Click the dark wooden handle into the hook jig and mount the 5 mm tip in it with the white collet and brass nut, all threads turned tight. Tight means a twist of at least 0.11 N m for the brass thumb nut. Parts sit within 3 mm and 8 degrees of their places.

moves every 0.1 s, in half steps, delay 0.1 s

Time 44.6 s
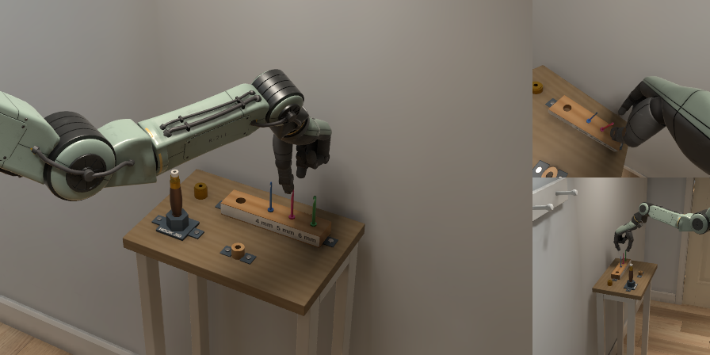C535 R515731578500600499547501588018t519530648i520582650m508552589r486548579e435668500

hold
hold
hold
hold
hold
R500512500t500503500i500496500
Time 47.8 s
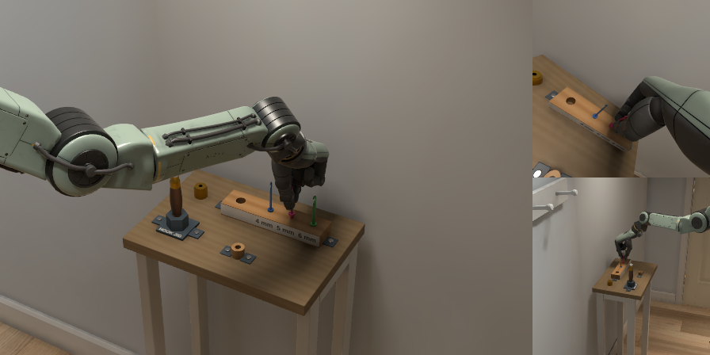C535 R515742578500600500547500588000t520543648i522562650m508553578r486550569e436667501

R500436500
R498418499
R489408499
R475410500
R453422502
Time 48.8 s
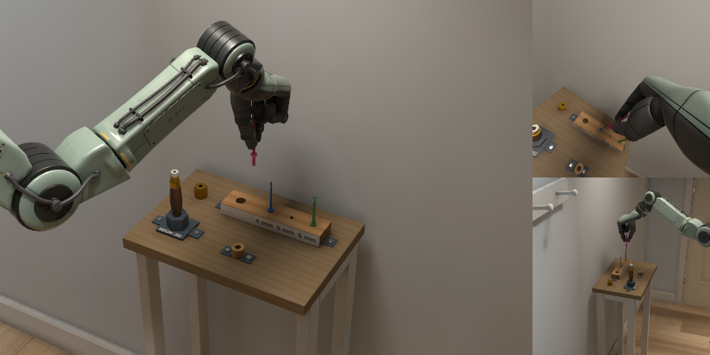C535 R494709578501600502547498588000t520543648i522562650m508553578r486550569e421680496

R399500501
R401500500500498502500
R411502500502498500500
R425508498
R452514500500500502500
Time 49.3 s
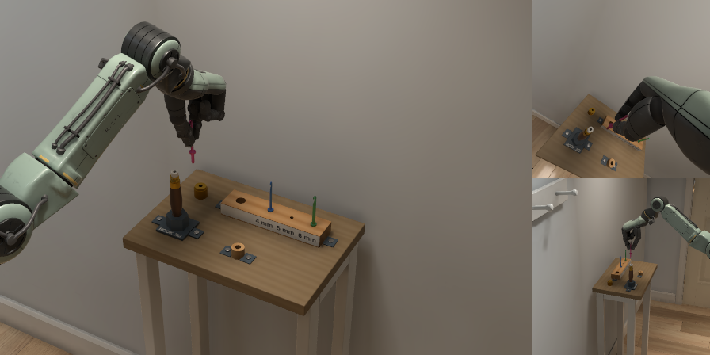C535 R468708578502600504547496588000t520543648i522562650m508553578r486550569e404691490

R478516501
R494512501
hold
R500502500
hold
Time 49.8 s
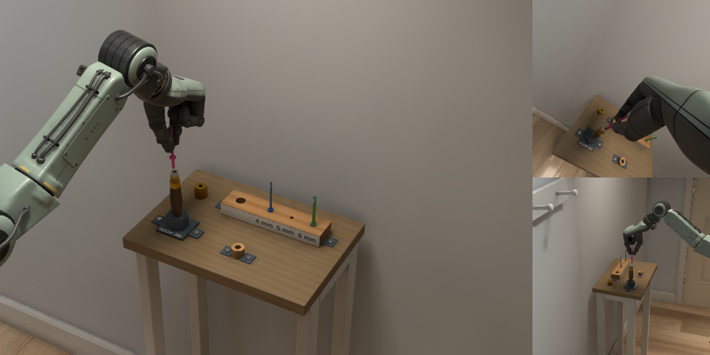C535 R461711578502600504547496588000t520543648i522562650m508553578r486550569e400693488

hold
hold
hold
R500504502499500504500
R501508504498500507500
R503508503
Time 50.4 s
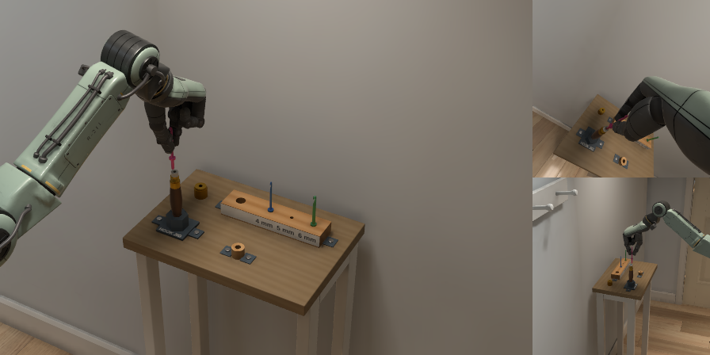C535 R461712579499600503547497588000t520543648i522562650m508553578r486550569e400692488

R505506503500500502500
R502504501
R502504501
R500504500
R500504500
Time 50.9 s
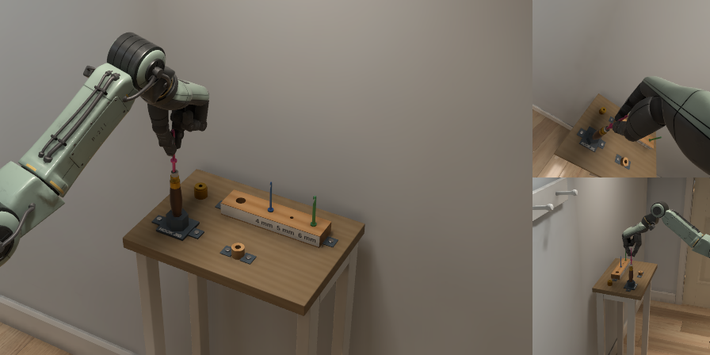C535 R462714579498600503547498588000t520543648i522562650m508553578r486550569e401692489

hold
hold
hold
R500506500
R498512500
R498516500
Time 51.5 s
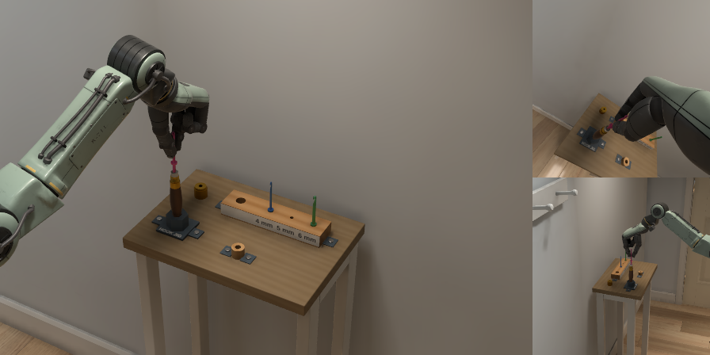C535 R461715579498600503547498588000t520543648i522562650m508553578r486550569e401692489

R500516500
R500514498
R500510498
R500506500
hold
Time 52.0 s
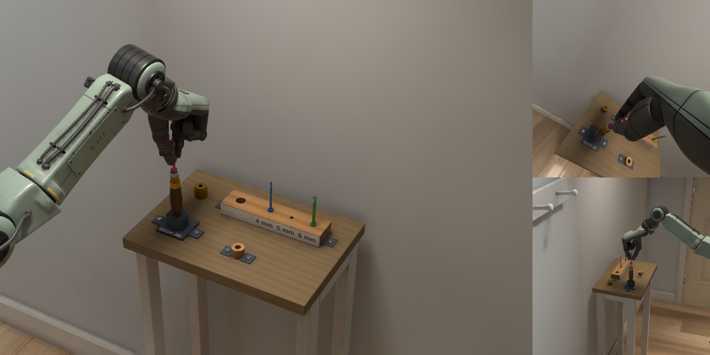C535 R461719579498600503547498588000t520543648i522562650m508553578r486550569e400693488

hold
R500500500
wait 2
Rt500503499i500497499
Rt500501500i500499500
Rt500499500i500501500
Rt500499500
Rt500499500i500501500
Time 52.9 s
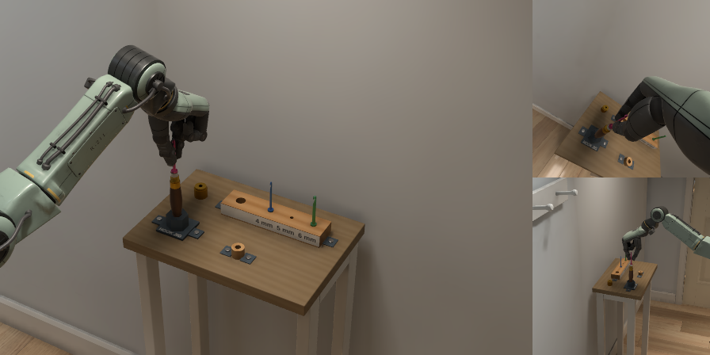C535 R461719579498600503547498588000t519542648i522563651m508553578r486550569e400693488

Rt500499500i500501500
Rt500495500i499505500m500500501r500500501
R500498500t500492500i498511500m500499505r500499505
R500484500t500494500m500500503r500499507
R500466500t500498500i499507500m500498505r500499507
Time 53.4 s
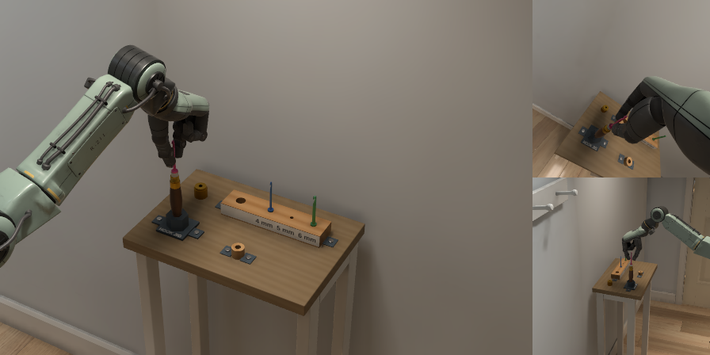C535 R461719579498600503547498588005t519537648i522568650m508553580r486550571e400693488

R500450500m500498505r500499505
R500444500t500502500r500499503
R500454500i500501500m500500503r500500502
R500472500m500501502
R500486500m500501502
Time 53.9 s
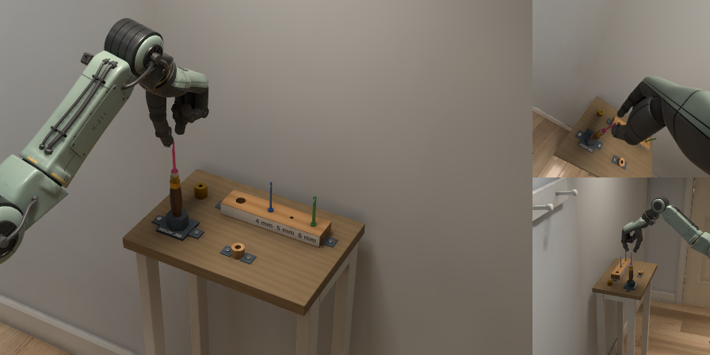C535 R461707579498600503547498588009t519536648i521575650m508551587r486548579e403691491

Rm500501502
hold
hold
Rt500499501i500503501m500500501
Rt500489502i500515502m499501510
Rt500472503i504531503m498517540
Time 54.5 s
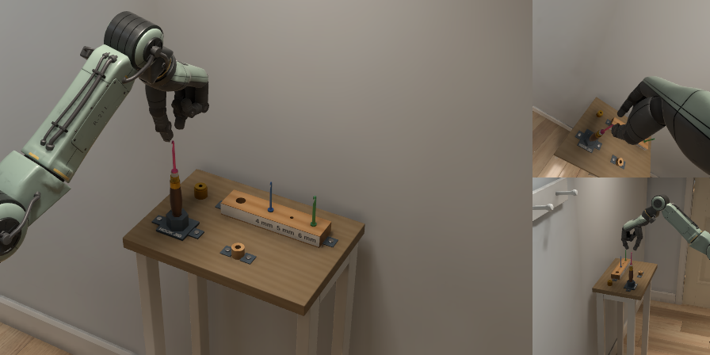C535 R461705579498600503547498588010t519536649i521577650m508552590r486549579e404690492

Rt501463500i508536500m498543554
Rt501466497i507531496m501567544
Rt500476496i506519496m502556520
Rm502528503
Rm501511500
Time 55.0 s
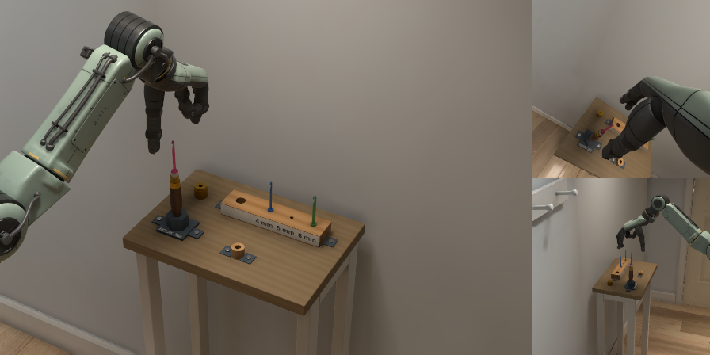C535 R461705579498600503547498588105t520492649i529618651m507615650r486549579e404690492

hold
R502500508500498500500t500507501i500497500m500496500
R507502521498492500500t500511501i500493500m500490499
R515506542498482499500t500513501i500491500m500489500
R522514564499472496500t500511500i501493499m500490500
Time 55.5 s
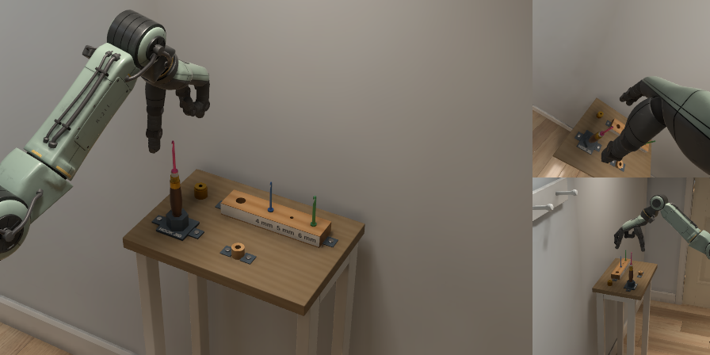C535 R462705581498600502545499590106t519494649i530618651m508619650r486549579e405689493

R524528572500468498500t500511500i501493499m500490500
R523544568500468498500t500511500i500492500m500490500
R521558559500472498500t500505500i500490500m500490500
R516572546500480498500t500504500i500490500m500495500
R510584532501486498500t500503500i500497500m500496500
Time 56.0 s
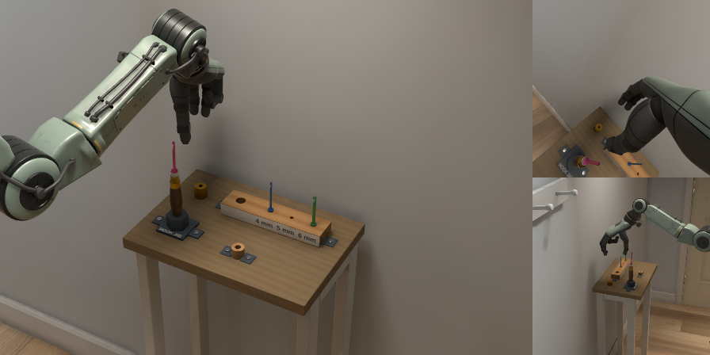C535 R469717600499600499516501599073t519510649i531603650m508601650r486549579e416678506

R505590519501490498500t500503500i500497500
R502590510t500501500i500499500
R501586504t500499500i500500499
R498576499t500501500i500500499m500499500
R498552499502500500500t500505500i500498500m500497500r500500499
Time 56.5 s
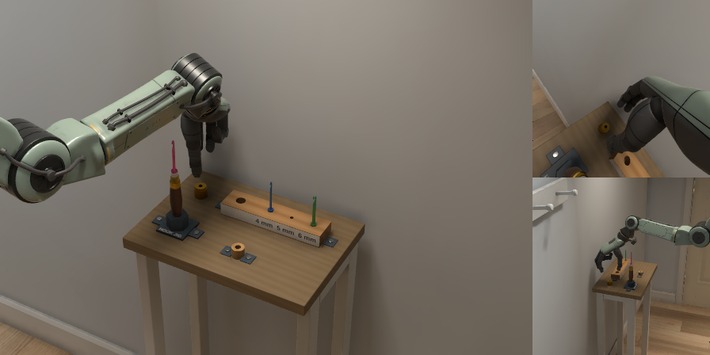C535 R470739604500600499510501599067t519513649i531599650m508599650r486549579e417676508

R500530498t500502500i500499501m500499500r500500501
R500512500
R500506500m500501500r500500501
Rt500499500
hold
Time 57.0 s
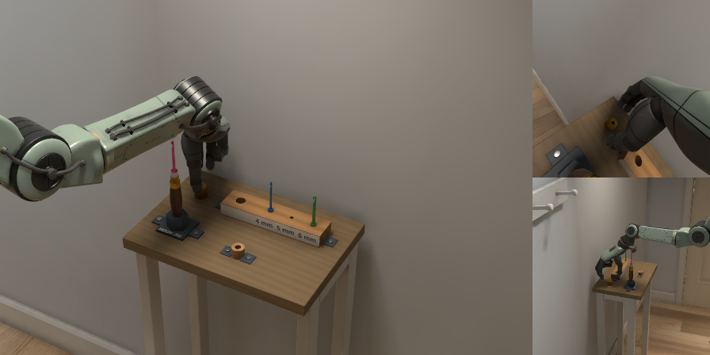C535 R470747604500600499510501599064t519515649i531598650m508598650r486549580e417675509

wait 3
R498502500t500502500i500498500m500497500
R498506500t500505500i500495500m500495500
R498510499m500495500
R500512498t500504500i500495500m500495500
R498514499t500504500i500494500m500495500
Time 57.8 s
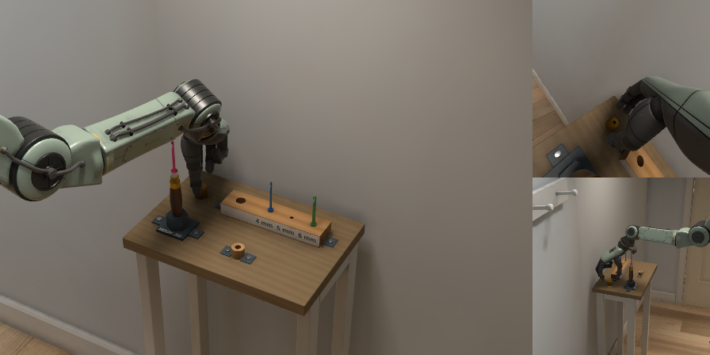C535 R470749604500600500510500599056t520519649i531594650m508593650r486549580e417675509

R498514500t500504500i500494500m500495500
R498514500t500504500i500493500m500495500
R500514500t500504500i500493500m500495500
R500510502t500504500i500493500m500495500
R500510500t500505500i500493500m500495500
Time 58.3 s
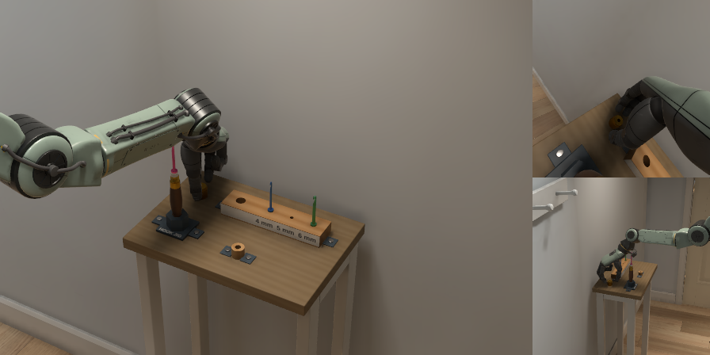C535 R470753604500600499510501599040t520525649i531582651m508584650r486549580e418674510

R500508500t500505500i500493500m500495500
R500508500t500505500i500493500m500495500
Rt500505500i500493499m500495500
R500504500t500505500i500492499m500495500
Rt500505500i500493500m500495500
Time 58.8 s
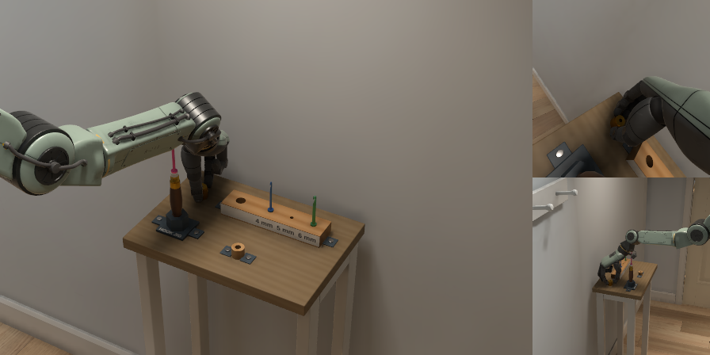C535 R470755604500600500510500599025t520531649i531573650m508577650r486549580e418674510

Rt500506500i500495500m500495500
Rt500500499i500501500m500495500
Rt500505499i499496499m500499499
Rt500511497i499493498m500497498r500500497
Rt501514497i499492498m500496498r500500496
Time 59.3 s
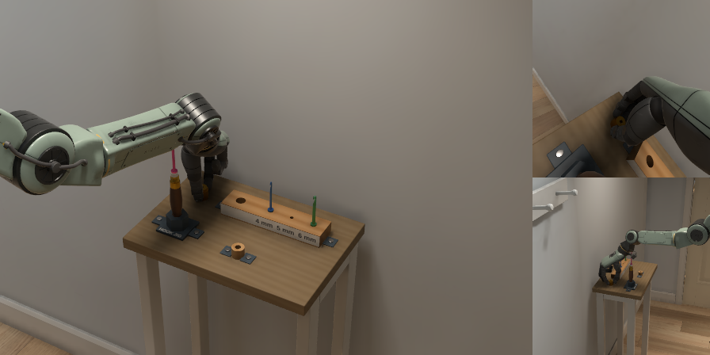C535 R470755604500600500510500599019t520533649i531569650m508573650r486549580e418674510

hold
R500498500m500495498r500500497
R500490500r500500497
R500478500500498500500r500500497
R500462500502492500500r500501497
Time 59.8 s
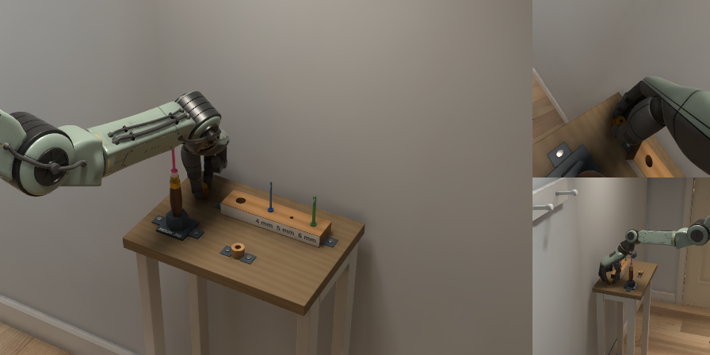C535 R470753604500600500510501600017t519535649i532568651m508573650r486549574e418674510

R500444500500484500500r500501497
R500420500500476500500t502514496i498493497m500494497r500501497
R500402502500470500500t502515496i498492497m500493497r500501497
R500394498500468500500t502517496i498491497r500501497
R500394494499466502500
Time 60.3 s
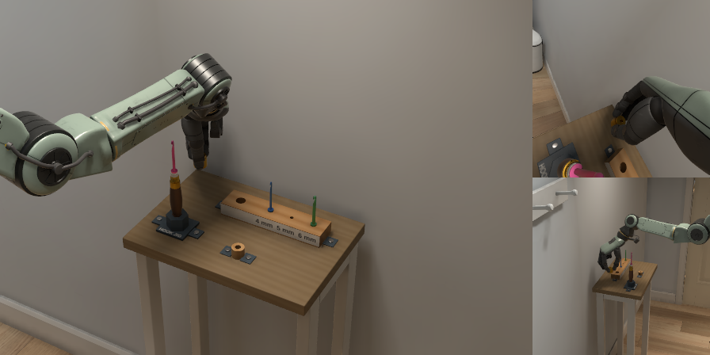C535 R469730604501600501486499599016t519535649i531568650m508573650r486551569e421673510

R496402484499464502500r500501498
R494410475498464500500t503516496
R489426464498464500500
R484438452499462502500
R481454441499462502500
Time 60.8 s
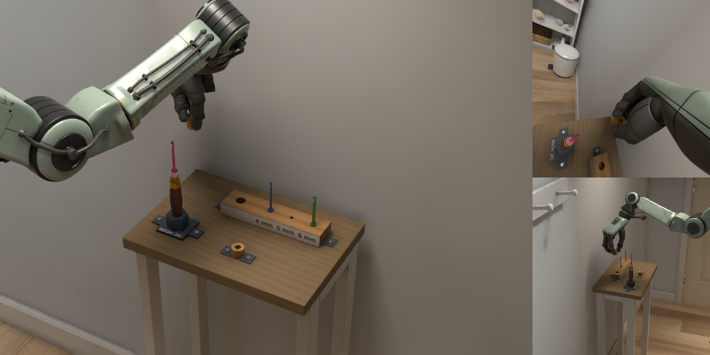C535 R467709597501600500456500590016t520535649i532568651m508573650r486552567e425668511

R479466433499464502500
R480480435499468502500
R481492443499474502500
R486500460499482502500
R493506479498490500500
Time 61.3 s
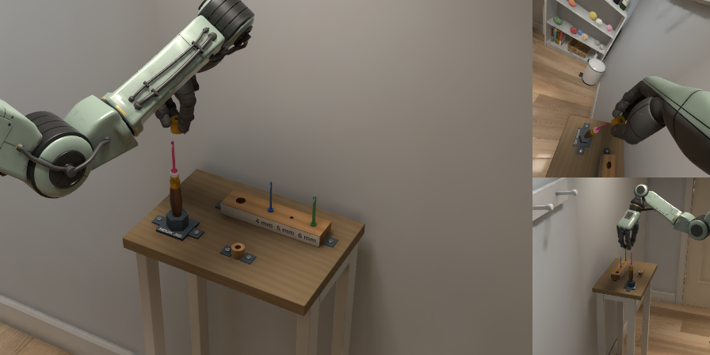C535 R462703580500600501432500574016t520535649i532568651m508573650r486552567e426672506

R498506492
R499502496
R500500498499500502500
hold
hold
